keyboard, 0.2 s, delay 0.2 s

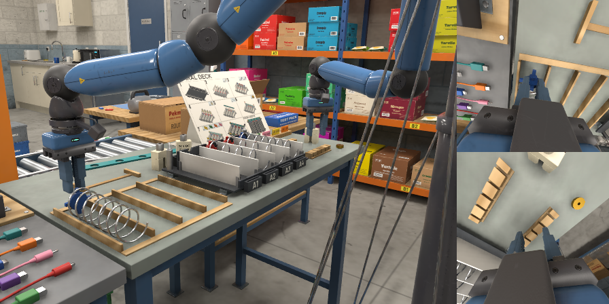R 314 294 1324, 1 100 0, 98 -1 21, 40. L -339 302 793, 0 100 0, 64 0 77, 17. Base. Camera 1219, 0 27 96, 100 -1 0

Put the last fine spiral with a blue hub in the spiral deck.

L> r1 x17
